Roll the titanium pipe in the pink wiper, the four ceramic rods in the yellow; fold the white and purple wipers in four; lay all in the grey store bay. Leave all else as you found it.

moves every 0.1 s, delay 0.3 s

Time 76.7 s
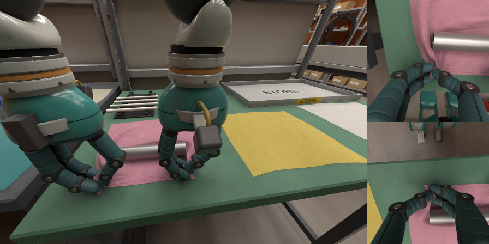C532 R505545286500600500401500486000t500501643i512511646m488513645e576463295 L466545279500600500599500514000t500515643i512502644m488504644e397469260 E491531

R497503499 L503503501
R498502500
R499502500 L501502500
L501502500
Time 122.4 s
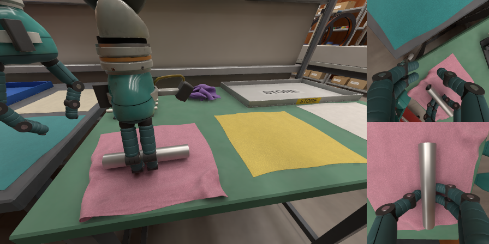C532 R485543291500600500523499403021t500481645i512520647m488519646e557466295 L445526295500600500538500593032t500525646i512476647m488476647e388458251 E491531

R500500504 L504502488499483500500e499496498
R499500503 L503502488499483500500
R499501503 L504501488500484500500
R500503502 L504502488500484500500
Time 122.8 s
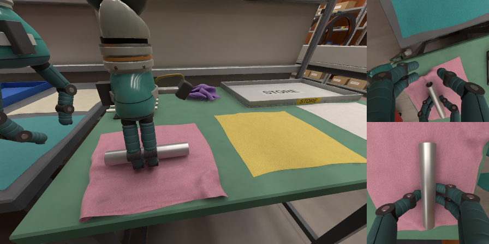C532 R485543293500600499522499402021t500481645i512520647m488519646e557466295 L447527290500600500517500598032t500525646i512476647m488476647e387458250 E491531

R500503502 L504502489500484501500
R500502501 L503501491500487501500
R500502500 L502501494500492500500
L501500497500496500500
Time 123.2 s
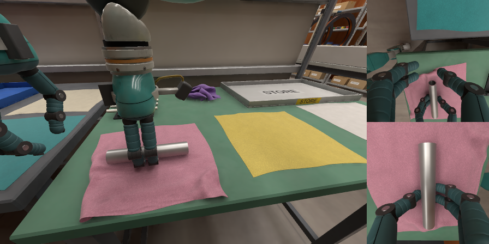C532 R484544294500600499522499402021t500481645i512520647m488519646e557467295 L448528285500600500492500600032t500525646i512476647m488476647e386457249 E491531

hold
hold
hold
Rt500508497i500494498m500495498
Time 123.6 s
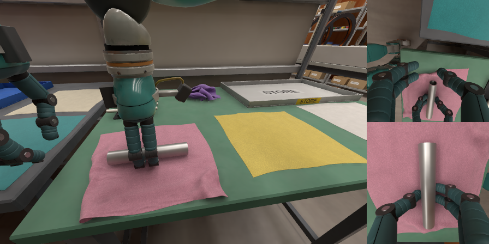C532 R484544295500600500522500402021t500481645i512520647m488519646e557467295 L449528282500600500478500598032t500525646i512476647m488476647e386457248 E491531

Rt500502499i500498499m500499499
Rt500496500i500503500m500503500
Rt500494500i500504500m500505500
Rt500494500i500505500
Rt500495500
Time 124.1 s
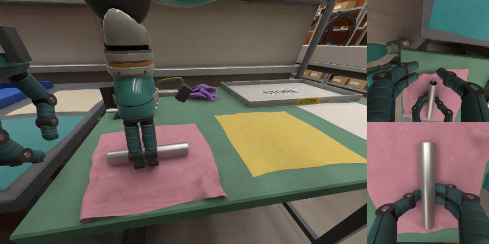C532 R484545294500600499522499402022t500481645i512520647m488519646e557467295 L449528282500600500478500598032t500525646i512476647m488476647e386457248 E491531

Rt500496500i500504500
Rt500496500
hold
Rt500498500
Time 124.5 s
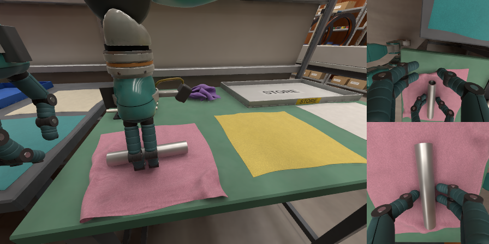C532 R484545294500600499522499402031t500475645i512524646m488524646e557467295 L450528282500600500478500598032t500525646i512476647m488476647e386457248 E491531

Rt500504500i500497500m500498500
Rt500508498i500494499m500495499
Rt500509498i500493499m500494499
Rt500507498m500495499
Rt500503500
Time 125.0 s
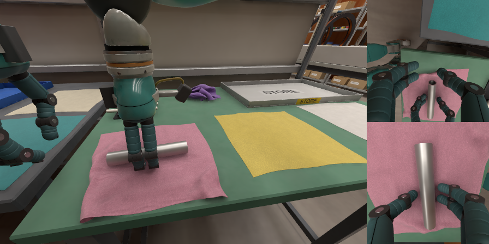C532 R484545294500600500522499402034t500473645i512525646m488524646e557467295 L449528282500600500478500598032t500525646i512476647m488476647e386457248 E491531

Rt500497502i500502501m500502501
hold
Rt500498501m500501501
hold
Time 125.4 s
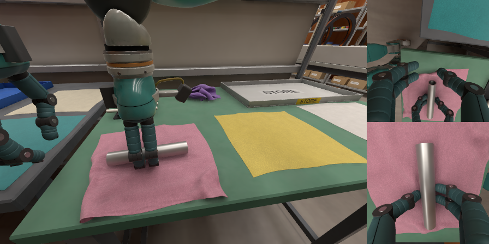C532 R484545294500600500522499402023t500480644i512520646m488520646e557467295 L449528282500600500478500598032t500525646i512476647m488476647e386457248 E491531

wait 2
Rt500499500i500501500m500501500
Rt500497500i500503500m500503500
Rt500496500m500504500
Ri500503500m500504500
Rt500497500
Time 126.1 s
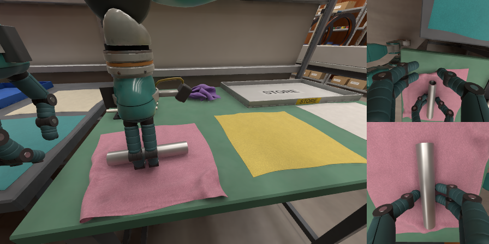C532 R484544294500600500522499402027t500478645i512522646m488521647e557467295 L449528282500600500478500598032t500525646i512476647m488476647e386457248 E491531

Rm500503500
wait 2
Rm500500501
R500497500t500499501m500499500 L502500499
R500492500 L505501497
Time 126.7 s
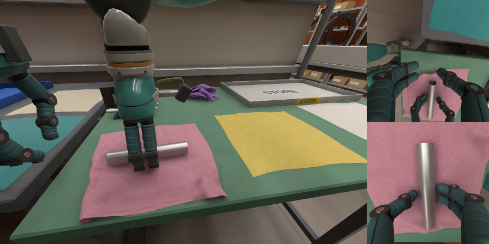C532 R484545294500600500522499402035t500473645i512525646m488526646e557467295 L449528282500600500478500598032t500525646i512476647m488476647e386457248 E491531

R500488501t500501500 L509501495
R500486500 L511502494
R502486499e503488500 L511503494
R504487498 L511503494
R508492496 L512503494
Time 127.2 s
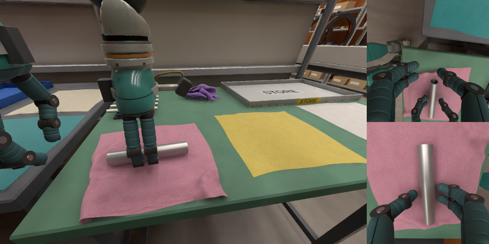C532 R484541295500600500522500402035t500473646i512525646m488525646e557466295 L452529281500600500478500598032t500525646i512476647m488476647e387457250 E491531

R512498494 L512504495
R514500493 L512505495
R514500493 L511505495
R514500492 L511505496
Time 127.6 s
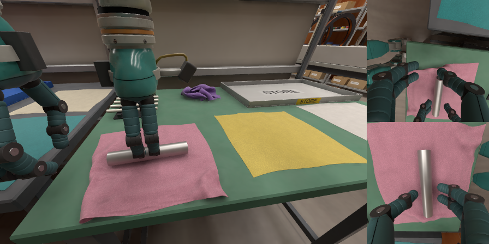C532 R486536294500600500522500402034t500474645i512525646m488525646e559462295 L457530278500600500478500598032t500525646i512476647m488476647e389459252 E491531

R514500492 L511505496
R513500492 L511506496
R513500491 L511506497
R513500490 L511507497
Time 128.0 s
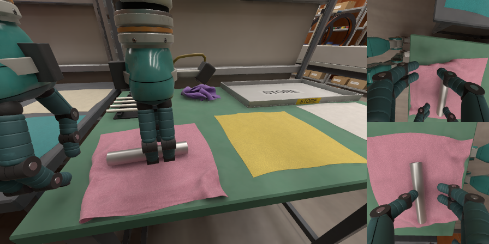C532 R492536290500600500522500402034t500474645i512525646m488525646e565461295 L462532276500600500478500598032t500525646i512476647m488476647e393460256 E491531

R512500490 L510508498
R510503490 L510508498
R509506489 L510509498
R508508489 L510509499
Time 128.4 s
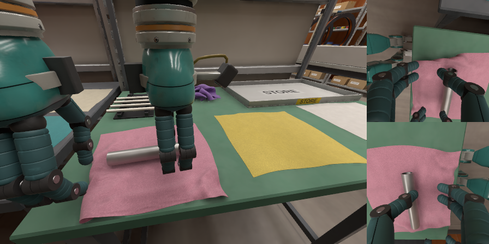C532 R499536286500600500522500402034t500474645i512525646m488525646e572460295 L467535275500600500479500598032t500525646i512476647m488476647e397463260 E491531

R507509490 L509509499
R505508492 L506507499
R503505494 L504505499
R501502497 L502503500
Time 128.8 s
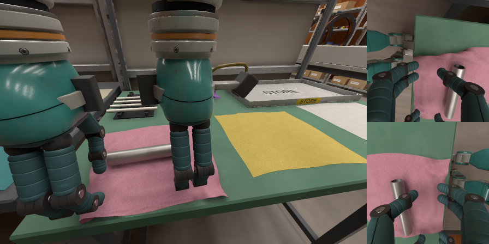C532 R502538282500600500522500402034t500474645i512525646m488525646e574462295 L471539274500600500478500598032t500525646i512476647m488476647e400466262 E491531

hold
L500500500
hold
R500501500 L500500500
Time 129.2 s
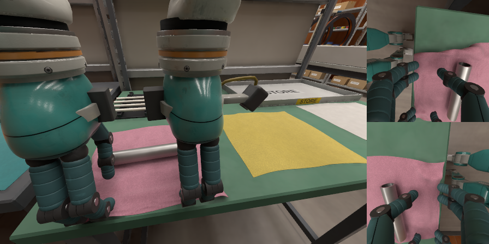C532 R504541279500600500522500402034t500474645i512525646m488525646e575463294 L473541274500600500478500598032t500525646i512476647m488476647e402468263 E491531

R500503501 L500503500
R500506502 L500506500
R500507502 L500507500
R500507502 L500506501e501500501
L500504500
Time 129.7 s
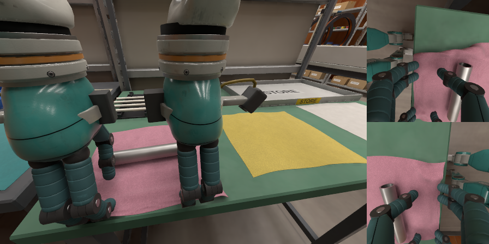C532 R504542280500600499522499402034t500474645i512525646m488525646e575463294 L473542274500600500479500598032t500525646i512476647m488476647e402468263 E491531

hold
L500500500
hold
R500501500
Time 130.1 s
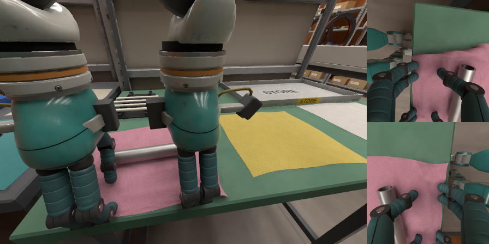C532 R504544280501600499522499402034t500474645i512525646m488525646e574465295 L473544274500600500478500598032t500525646i512476647m488476647e402469263 E491531

L500501500
R500502500 L500502500
R500502500 L500502500
R500502500 L500502500
R500502500 L500502500
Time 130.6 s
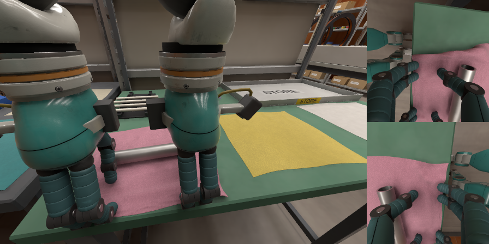C532 R504544280500600500522499402034t500474645i512525646m488525646e574465295 L473544274500600500479500598032t500525646i512476647m488476647e402469263 E491531

L500503500
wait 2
Rt500504500i500496500m500496500 L500502500t500495500i500504500m500505500
hold
R500502500t500504500i500496500m500496500 Lt500495500i500504500
Rt500504500i500496500m500496500 L500501499t500495500i500504500m500505500
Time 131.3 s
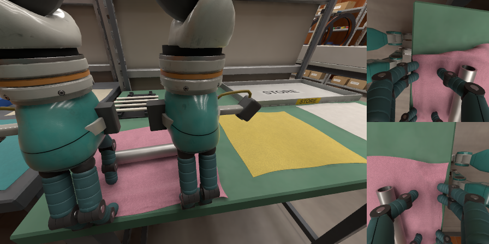C532 R504545280500600500522500402034t500474645i512525646m488525646e574466295 L473545274500600500478500598032t500525645i512476646m488476646e402469264 E491531

Rt500504500i500496500m500496500 Lt500495500i500504500m500505500
Rt500504500m500496500 Lt500495500i500504500
Rt500504500i500496500m500496500 Lt500495500i500504501m500505500
R500501500t500504501i500496501m500496501 Lt500495500i500504501m500505500
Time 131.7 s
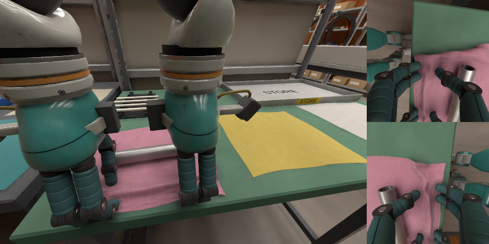C532 R504545280500600500522500402025t500478645i512520646m488520646e574466295 L473545274500600500478500598023t500521646i512480646m488481646e402469264 E491531

Rt500504501m500496501 Lt500495500i500504500
Rt500504500i500496500m500496500 L499502500t500494500i500505500m500505500
Rt500505500i500495500m500495500 Lt500494500i500505500m500505500
Rt500505500i500495500m500495500 Lt500494500m500505500
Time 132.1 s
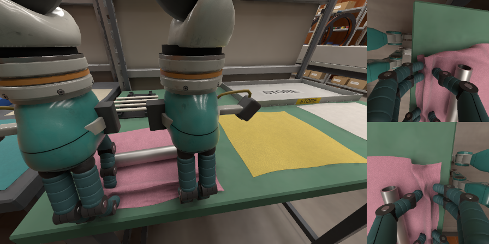C532 R504545280500600500522500402016t500483645i512516646m488516646e574465295 L473545274500600500478500598013t500516646i512485647m488487646e402469264 E491531

R500502499t500505500i500495500m500495500 Lt500494500i500504500m500505500
Rt500505500i500495500m500495500 Lt500494500i500505500m500505500
Rt500505500i500495500m500495500 Lt500494499m500506500
R501502500t500505500i500495500m500495500 Lt500497499i500505500m500506499
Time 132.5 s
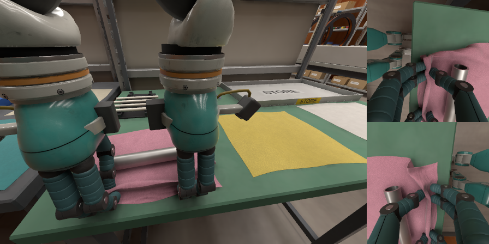C532 R504544280500600500522500402006t500488645i512511647m488511647e574465295 L473545275500600500478500598001t500510646i512490646m488492647e402469263 E491531

Rt500505500i500495500m500495500 L500502499i500506500m500506499
Rt500500499i500494500m500494500 Li500506500m500502499
Rt500506497i500496498m500495498 Lt500493497i500504498m500505498
Rt500515493i500489495m500489495 Lt500484493i500509495m500511495
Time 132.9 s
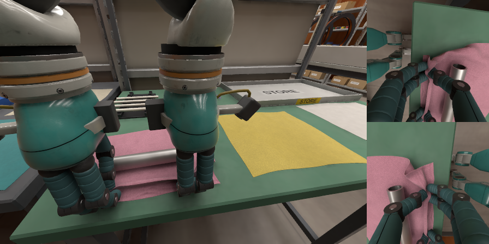C532 R504544280500600500522500402000t500492646i512506647m488507647e574465295 L473544275500600500478500598000t500508647i512493647m488495648e402469263 E491531

R501502500t500523488i500485491m500484491 Lt500477487i500515491m500517491
R501501500t500524487i500483491m500482491 L500501500t500475486i500517491m500519490
L500501499
R500502500
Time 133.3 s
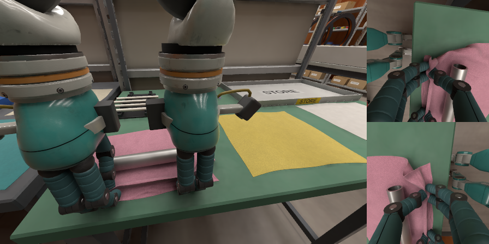C532 R504544280500600500522500402000t500492646i512504647m488505647e574465295 L473544275500600500478500598000t500508647i512495647m488495648e402469264 E491531

L499502500
R501502500 L499502500
hold
hold
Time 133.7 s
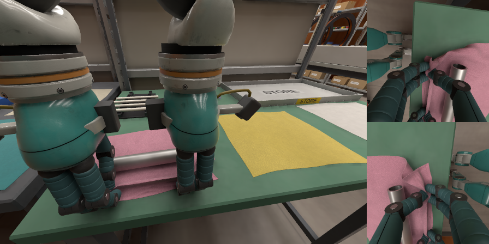C532 R504544280500600500522500402000t500493646i512503646m488505647e574465295 L473544274500600500479500598000t500507646i512495647m488496647e402469264 E491531

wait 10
R501501500 L499500500
R501498500 L499498500
R500495501 L500495501
R500492502 L500492501
R500491502499501500500 L499491502499499500500
R500492503497500500500 L499491503497500500500
R499493505496500499500 L499492505496500499500
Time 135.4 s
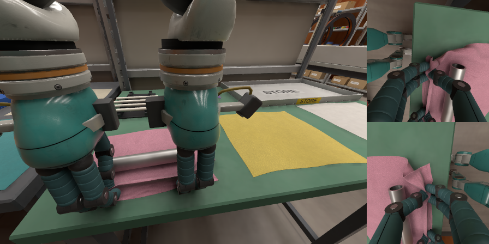C532 R504543280500600499522499402000t500493646i512503646m488505647e574465295 L473543274500600499479501598000t500507646i512495647m488496647e402468263 E491531

R499493506496500499500 L499494505496500499500
R499494505495500499500 L498494506495500499500
R499494506495500499500 L498494506495500499500
R499495507495500499500 L498495507495500499500
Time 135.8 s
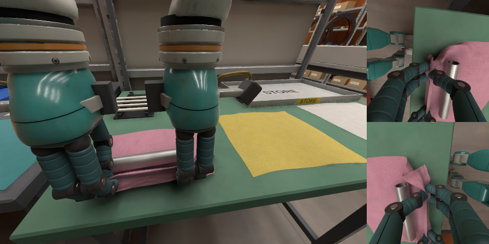C532 R504540282501600496521496402000t500493646i512503646m488505647e575463295 L473539276501600496478504598000t500507646i512495647m488496647e402466263 E491531

R499496508495500499500 L498496508495500499500
R499497508495500499500 L499496508495500499500
R498497509495500499500 L499496508495500499500
R498497509495500499500 L498497508495500499500
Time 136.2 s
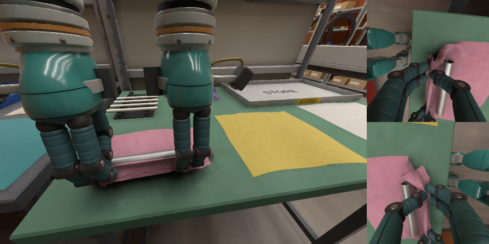C532 R503537284502599489521489403000t500493646i512503646m488505647e575463294 L472537278502599489478511597000t500507646i512495647m488496647e402466263 E491531

R498497508495500499500 L498497508495500498500
R499498508495500498500 L498498509495500498500
R499499509495500498500 L498499509495500499500
R499500509495500499500 L498499508494500499500
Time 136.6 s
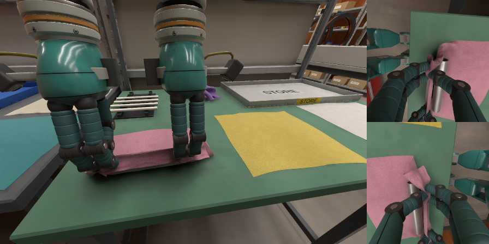C532 R502535288504598480521480404000t500493646i512503646m488505647e573464295 L471535282504598481479520596000t500507646i512495647m488496647e403466264 E491531

R498500509494500499500 L498500508494500499500
R498501509494500498500 L498501509494500499500
R498502509494500498500 L498502508494500499500
R499503508494500499500 L499502508494500498500
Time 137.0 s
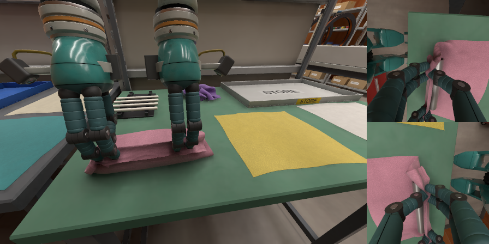C532 R501534291506596474521473406000t500493646i512503646m488505647e571465295 L471534285506596473479527594000t500507646i512495647m488496647e404467265 E491531

R499504507494500499500 L498503508494500499500
R499504508494500499500 L498504507494500499500
R499504507494500499500 L498504507494500499500
R499504507494500498500 L498504507494500499500
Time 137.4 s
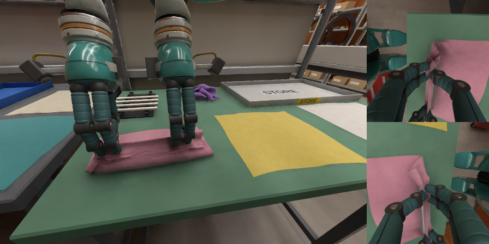C532 R501535295508593464520464409000t500493646i512503646m488505647e567468295 L470535289508593465480536591000t500507646i512496647m488496647e407469266 E491531

R499504507494500498500 L499504507494500499500
R499505507494500499500 L499505506494500498500
R499505506494500499500 L498505506494500499500
R499505506494500498500 L498504506494500499500
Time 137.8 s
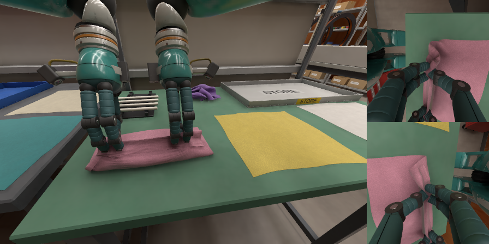C532 R500536298510589456519455413000t500493646i512503646m488505647e562471295 L469536292509589456480545587000t500507646i512496647m488496647e411472268 E491531

R499505506494500498500 L499504506494500499500
R499505505494500499500 L499505506494500499500
R499505505494500499500 L499505505494500498500
R500504504496500499500 L499505503496500499500
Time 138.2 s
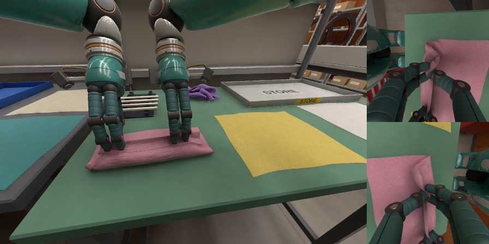C532 R499538301511584448518446418000t500493646i512503646m488505647e556474294 L468538294511585448481553582000t500507646i512496646m488496647e415475270 E491531

R500503502497500499500 L499504502497500499500
R500502501
hold
hold
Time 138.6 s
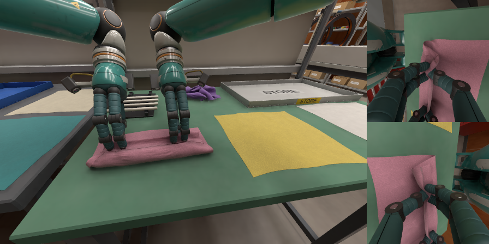C532 R499540303513579441517439422000t500493646i512503646m488505647e550478293 L468540296513580441482560578000t500507646i512496646m488496647e420478271 E491531

Ri500485492m500483491 Lt500477487i500516492
Rt500514492i500493495m500490494 Lt500485491i500509495m500510494
Rt500498498i500507499m500505498 Lt500502497i500494499m500495498
Rt500486500i500517501m500515500 Lt500513499i500485500m500485499
Rt500483500i500518501m500516500 Lt500516500i500483501m500483500
Rt500486501i500514501m500514501 Lt500514501i500486501m500486501
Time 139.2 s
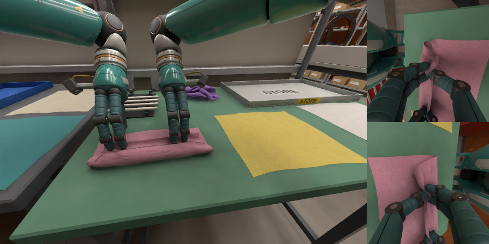C532 R499540303513579440517438423000t500493645i512503646m488505647e549479293 L468540297514579440483562577000t500507646i512495646m488495647e421479272 E491531

Rt500494500i500506500m500506500 Lt500506501i500494501m500494501
Rt500499500 Lt500501500i500499500
hold
hold
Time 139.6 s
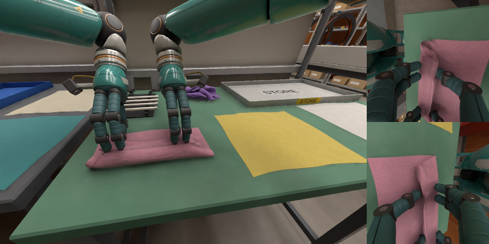C532 R499540303513579440517438423026t500478645i512520646m488521647e549478293 L468541297513579440483562577026t500522645i512479647m488479646e421479271 E491531

hold
R499500502 L499500503
R499500505501500500500 L499500506501500501500
R498499508502500500500 L499499508502500501500
R498499510502500500500 L498499509
R498499511503500501500 L498499510503500500500
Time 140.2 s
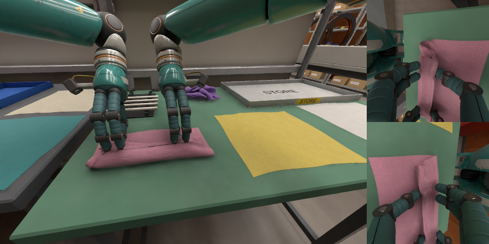C532 R499540303513579440517438423027t500478645i512521646m488521646e548479293 L468540298513579440483561577026t500522645i512479647m488479647e421479272 E491531

R498499511504500501500 L498499511504500501500
R498498511505500501500e497492501 L498497511505500501500
R498498510506500501500 L498498510506500501500
R498497510507500501500 L497498510507500502500
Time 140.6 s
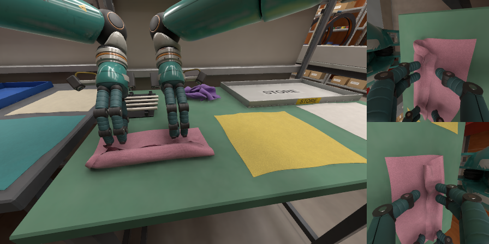C532 R498540308512581443517442421027t500478645i512521646m488521646e545478292 L467540302513581443482558579026t500522645i512479647m488479647e423478272 E491531

R498497509508500502500 L498497509508500502500
R499496506508500502500 L499496506508500502500
R500495504508500502500 L499496503509500502500
R499494502509500502500 L499495502509500502500
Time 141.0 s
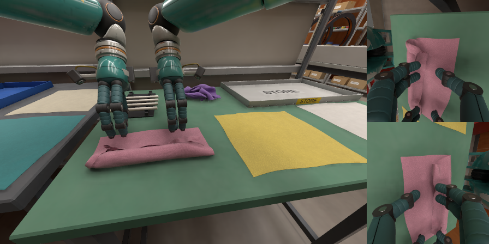C532 R497539312511586451518450416027t500478645i512521646m488521646e545475293 L466539306511586451481550584026t500522645i512479647m488479647e423475273 E491531

R499493501509500502500 L499493501509500502500
R500492501509500502500 L500492501509500502500
R500493501508500502500 L500492501508500502500
R500494500506500502500 L500493500506500501500
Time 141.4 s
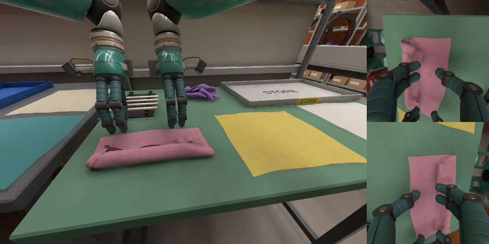C532 R496537314508592463520462410027t500478645i512521646m488521646e551471294 L465537308508592463480538590026t500522645i512479647m488479647e418472272 E491531

R500495499505500501500 L500495499504500501500
hold
R500499500 L500500500501500500500
hold
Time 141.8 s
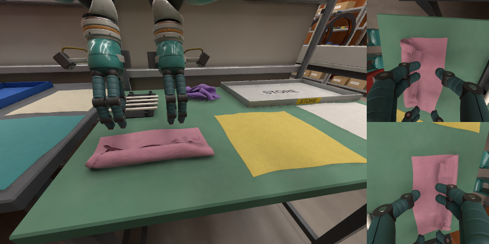C532 R496534315506596473521472406027t500478645i512521646m488521646e558467295 L465534309506596473479527594026t500522645i512479647m488479647e414468270 E491531

hold
R500500496502500500500t500495500i500505500m500505500e504494500 L501500497502500500500t500504500i500496500m500496500
R500500492505501501500t500492500i500508500m500508500 L503500492504500501500t500508500i500492500m500492500
R500499487507501502500 L505499487507500502500
